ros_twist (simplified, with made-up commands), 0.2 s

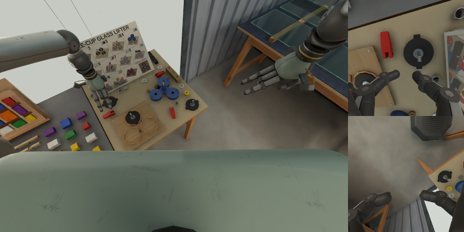R 410 -360 330, 0 0 -100, 0 100 0, 45, tips 0 -32 129, 23 101 131, 0 31 130, -23 101 131. L 539 381 102, -9 -3 -100, 95 29 -10, 21, tips 0 20 145, 23 -102 129, 0 -19 146, -23 -98 133. Base. Camera 116 -1 727, 42 0 -91, -1 -100 0

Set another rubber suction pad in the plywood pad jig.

right_twist: {linear: {x: 0.000, y: 0.002, z: 0.001}, angular: {x: 0.00, y: 0.00, z: 0.00}}
right_gripper: {position: 0.045}
right_thumb: {thumb_x: 0.000, thumb_y: 0.000, thumb_z: 0.000}
right_index: {index_x: 0.000, index_y: 0.000, index_z: 0.000}
right_middle: {middle_x: 0.000, middle_y: 0.000, middle_z: 0.000}
right_ring: {ring_x: 0.000, ring_y: 0.000, ring_z: 0.000}
left_twist: {linear: {x: 0.067, y: 0.099, z: -0.035}, angular: {x: -0.02, y: -0.04, z: 0.81}}
left_gripper: {position: 0.021}
left_thumb: {thumb_x: 0.000, thumb_y: 0.000, thumb_z: 0.000}
left_index: {index_x: 0.000, index_y: 0.000, index_z: 0.000}
left_middle: {middle_x: 0.000, middle_y: 0.000, middle_z: 0.000}
left_ring: {ring_x: 0.000, ring_y: -0.007, ring_z: -0.007}
cmd_vel: {linear: {x: 0.000, y: 0.000}, angular: {z: 0.00}}
